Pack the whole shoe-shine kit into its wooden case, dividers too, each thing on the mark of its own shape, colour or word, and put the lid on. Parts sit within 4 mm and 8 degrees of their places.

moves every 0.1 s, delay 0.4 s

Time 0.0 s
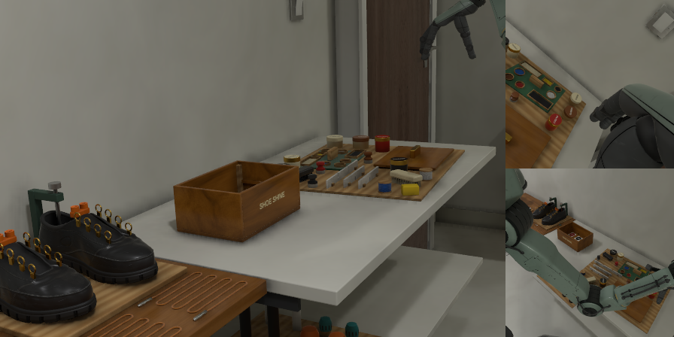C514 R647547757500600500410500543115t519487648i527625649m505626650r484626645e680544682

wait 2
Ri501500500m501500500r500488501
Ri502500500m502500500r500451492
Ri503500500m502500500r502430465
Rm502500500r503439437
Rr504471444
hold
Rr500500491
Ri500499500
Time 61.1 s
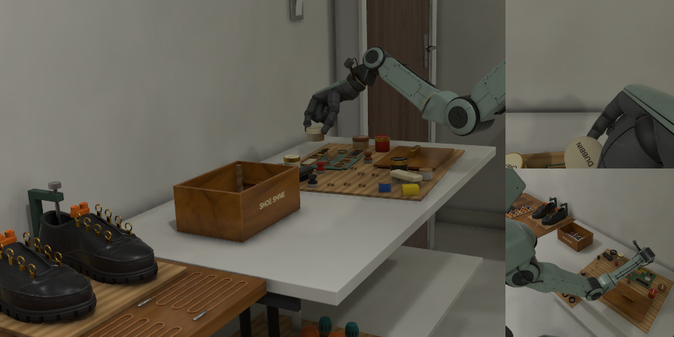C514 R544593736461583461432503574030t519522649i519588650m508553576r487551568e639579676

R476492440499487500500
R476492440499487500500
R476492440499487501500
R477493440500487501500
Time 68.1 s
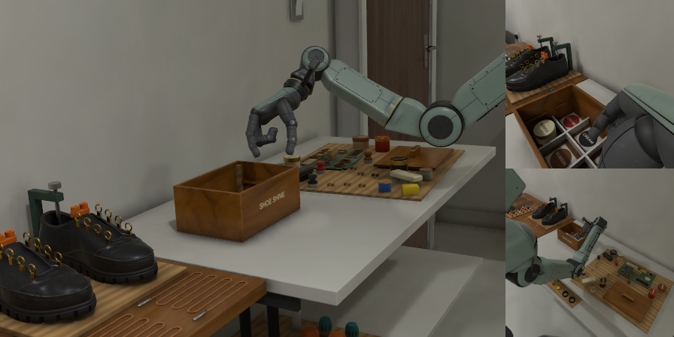C514 R513585635502581441400502499037t519517649i519595650m508553590r487548580e613577644

R534503554498507500500
R534503554498507500500
R535504554499508499500
R534504553499508499500
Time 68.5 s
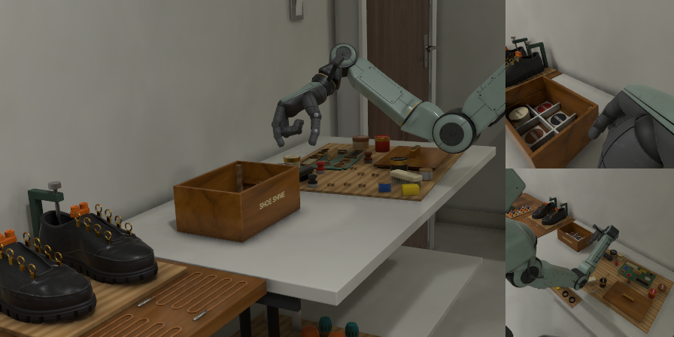C514 R528585658494580440401502512037t519517649i519595650m508553590r487548580e624584653

R533505553499508500500
R533505552499507500500
R534505552499507500500
R534505552499508500500
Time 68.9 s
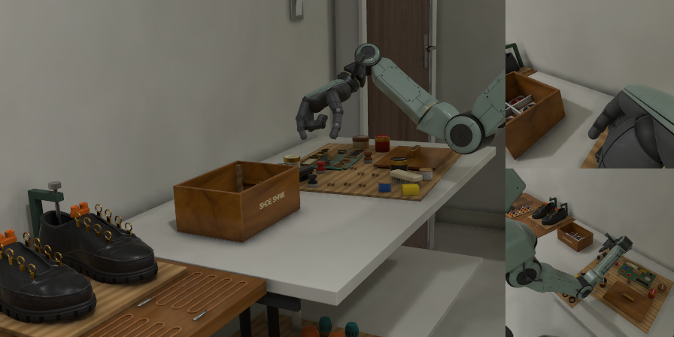C514 R544586682487579440403502524037t519517649i519595650m508553590r487548580e635587661

R533507553499508500500
R533507553499508500500
R533507552500508500500
R534507552500508500500
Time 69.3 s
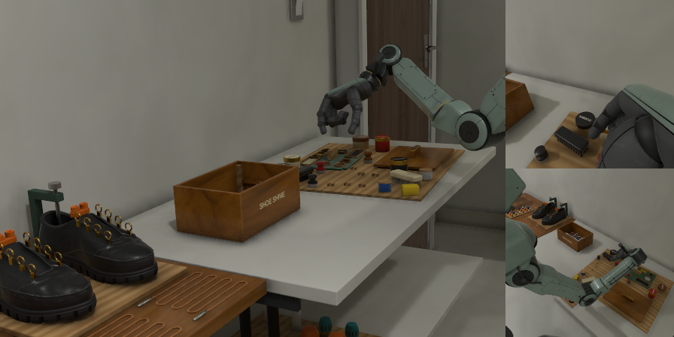C514 R557588702480577440406502533037t519517649i519595650m508553590r487548580e644587670

R534508552499508500500
R533509552499508500500
R533510551500508500500
R533511551500508500500
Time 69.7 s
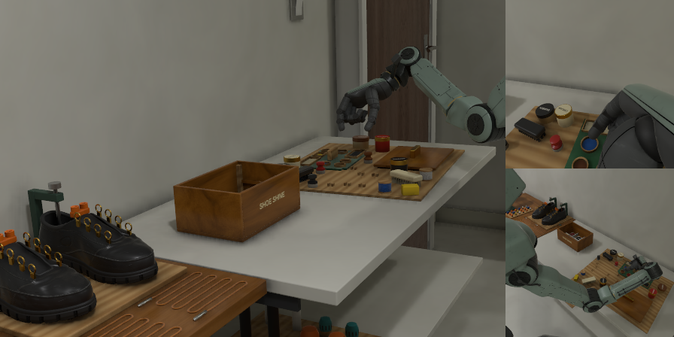C514 R574592728472576442411502546037t519517649i519595650m508553590r487548580e653585679

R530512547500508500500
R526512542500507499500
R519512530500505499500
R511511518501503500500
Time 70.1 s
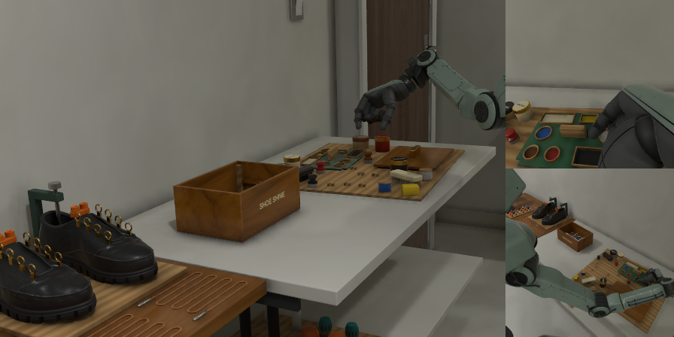C514 R589596751464575444417503556037t519517649i519595650m508553590r487548580e661579688

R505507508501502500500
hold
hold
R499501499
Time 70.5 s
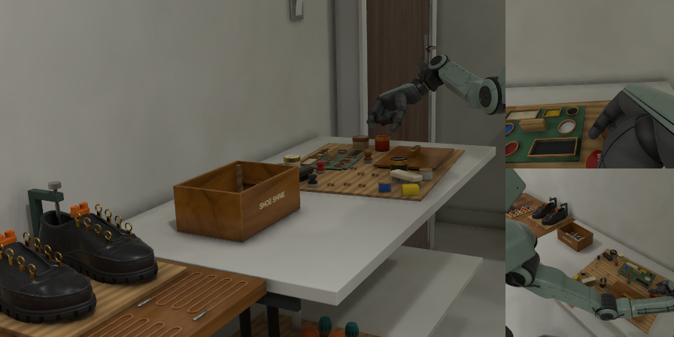C514 R600601767459574446423504563037t519517649i519595650m508553590r487548580e667570697

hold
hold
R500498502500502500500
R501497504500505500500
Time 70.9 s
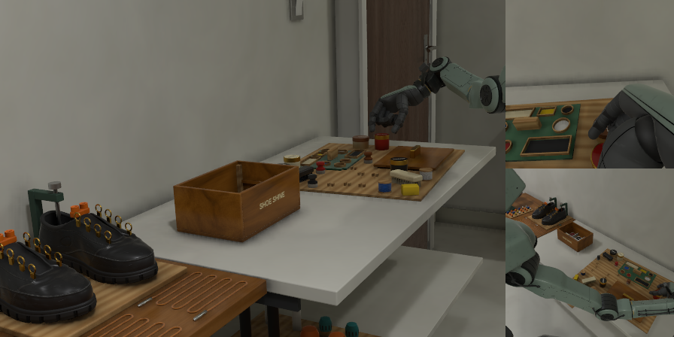C514 R600602768459574447423503564037t519517649i519595650m508553590r487548580e667570698

R502496507500508500500
R502496510500511500500
R503498511500512500500
R503500510500512500500
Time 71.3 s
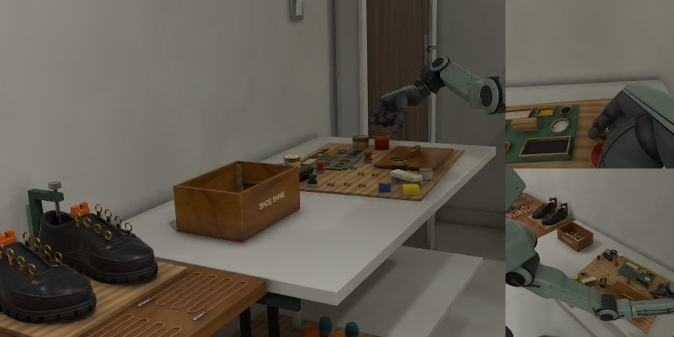C514 R600602769458574448425503566037t519517649i519595650m508553590r487548580e667570698

R502503507500509500500
R501505504500505500500
R500504502
R500501501500501500500
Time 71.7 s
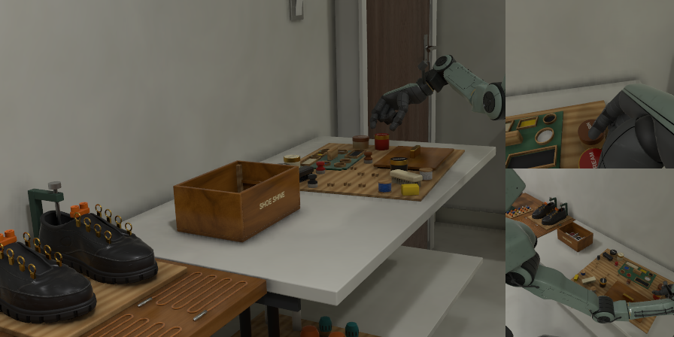C514 R601601774450574456437503577037t519517649i519595650m508553590r487548580e669574695

hold
hold
R500505499
R500510499
